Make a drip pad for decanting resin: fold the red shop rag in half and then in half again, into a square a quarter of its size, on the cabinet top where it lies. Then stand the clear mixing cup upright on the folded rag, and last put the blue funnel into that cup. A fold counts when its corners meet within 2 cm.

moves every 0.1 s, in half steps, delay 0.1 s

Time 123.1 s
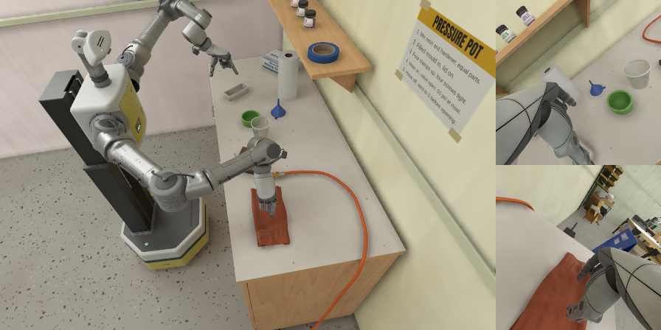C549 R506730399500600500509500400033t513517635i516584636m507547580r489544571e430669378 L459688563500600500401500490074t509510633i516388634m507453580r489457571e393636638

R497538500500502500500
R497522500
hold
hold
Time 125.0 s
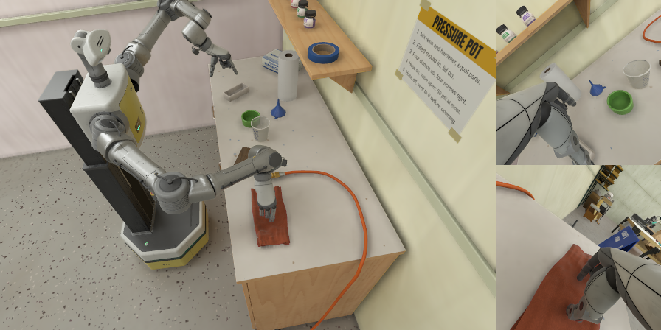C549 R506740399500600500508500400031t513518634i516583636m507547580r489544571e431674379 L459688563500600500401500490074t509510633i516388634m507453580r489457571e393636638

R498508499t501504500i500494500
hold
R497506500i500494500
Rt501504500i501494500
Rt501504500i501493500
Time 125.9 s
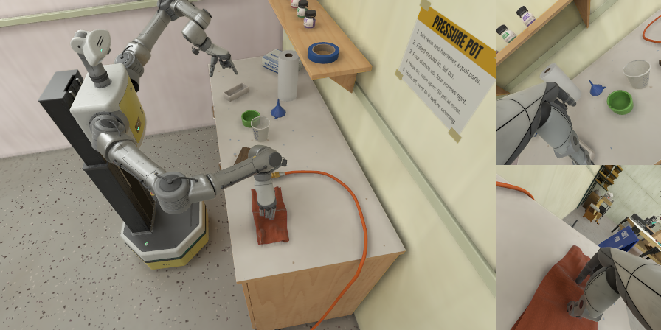C549 R506739399500600500508500400022t514523634i516574636m507547580r489544571e432674379 L459688563500600500401500490074t509510633i516388634m507453580r489457571e393636638

R498506499t501505500
Rt501505500i500495500
Rt501505500i501493500
R497508500t501506500i501493500
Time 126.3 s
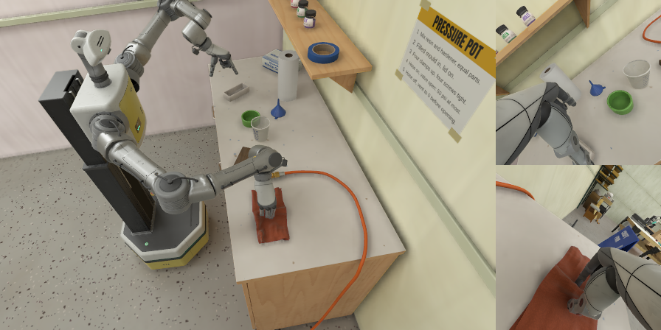C549 R506739399500600500508500400015t515527634i516569636m507547580r489544571e432674379 L459688563500600500401500490074t509510633i516388634m507453580r489457571e393636638

Rt501506500i501493500
Rt501506500i501492500
Rt501506500i501492499
R497508500t501506500i501495499
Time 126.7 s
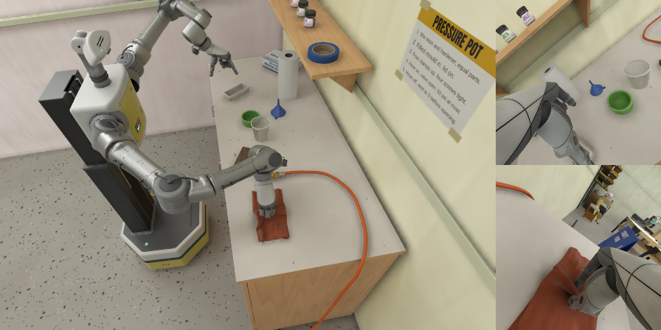C549 R506739399500600499508499400006t516533635i517562637m507547580r489544571e432674379 L459688563500600500401500490074t509510633i516388634m507453580r489457571e393636638

Rt501506500i500498499
Rt501506500
Rt501507500
Rt501507500
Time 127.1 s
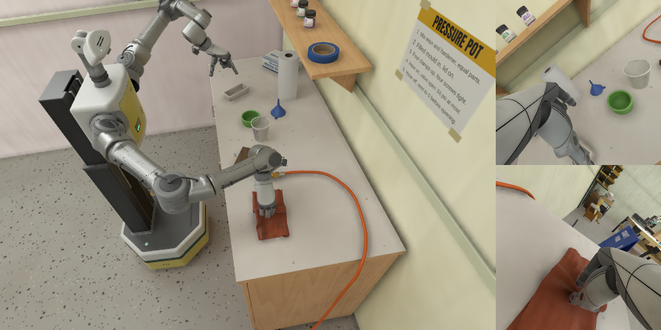C549 R506739400500600500508500400000t516537635i518559636m507547580r489544571e432674379 L459688563500600500401500490074t509510633i516388634m507453580r489457571e393636638

R498506496t501507498i501494498
Rt502520493i503480493m500500498r500500498
R498508496t504531486i506469486m500500496r500500497
Rt504535483i507466482r500500497
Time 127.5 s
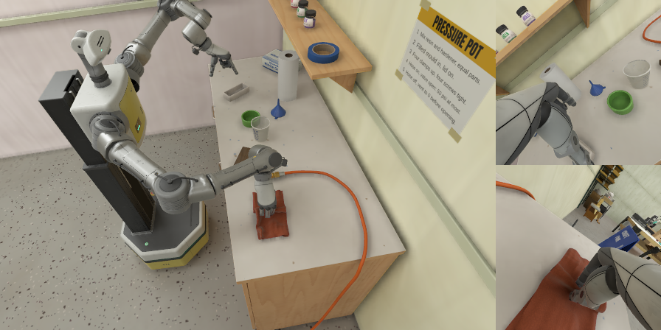C549 R506739399500600500508500400000t517540635i518556636m507547579r489544570e431674379 L459688563500600500401500490074t509510633i516388634m507453580r489457571e393636638

Rt505536482m500500497r500500497
Rt505537482i507467481m500500497r500500497
Rt505537482m500500497r500500497
R497506500t505537482m500500497r500500497
Rt505537482m500500497r500501497
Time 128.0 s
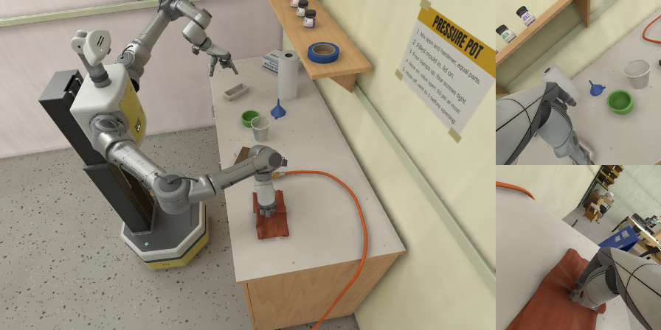C549 R506739399500600500508500400000t517540635i518555636m507547574r489544566e431674379 L459688563500600500401500490074t509510633i516388634m507453580r489457571e393636638

Rt505537482m500500497r500501497
Rt505537482m500500497
Rt505537482m500501497r500501498
Rt505537482
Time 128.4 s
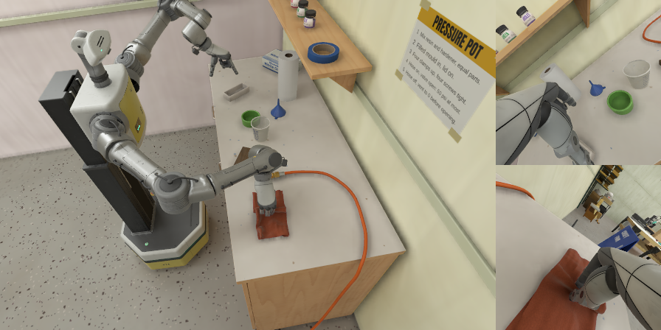C549 R506739399500600500508500400000t517540635i518556636m507548570r489545562e432674379 L459688563500600500401500490074t509510633i516388634m507453580r489457571e393636638

Rt505537482r500501499
Rt505537482r500501499
Rt505537482
Rt505537482
Rt505537482
Rt505537482
Rt505537482
Rt505537482
Rt505537482
Rt505537482
Rt505537482
Rt505537482
Rt505537482
R498492499t505537482
R497478500500498500500t505537482
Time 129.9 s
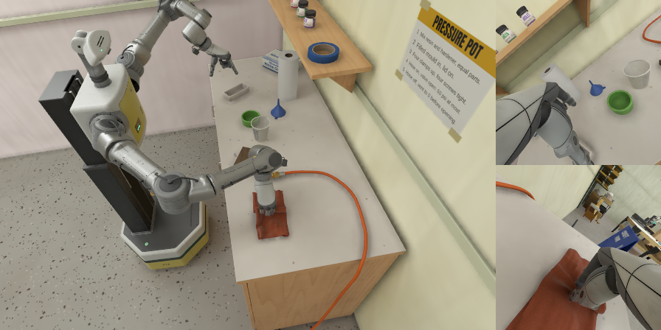C549 R506739399500600500508500400000t517540635i518556636m507549568r489546560e431674379 L459688563500600500401500490074t509510633i516388634m507453580r489457571e393636638

R497460503501498498500t505537482
R495440512506500500500t505537482
R493430523513500500500t505537482
R494432542521500502500t505537482e503468505
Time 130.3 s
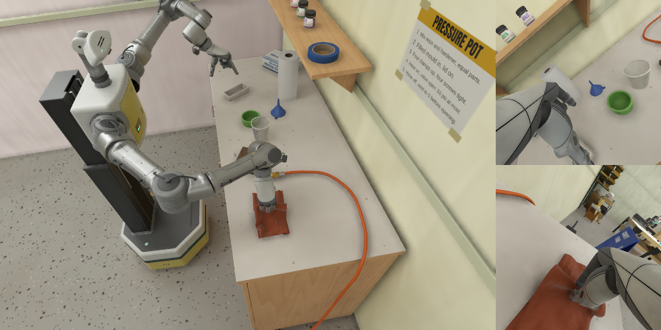C549 R506732400500600502509502400000t517540635i518556636m507549568r489546560e431671378 L459688563500600500401500490074t509510633i516388634m507453580r489457571e393636638

R492438553529500503500t505537482e506468508
R494438560531500503500t505537482e506478508
R492440562531500503500t505537482e504478508
R490442562533500504500t505537483e504474508
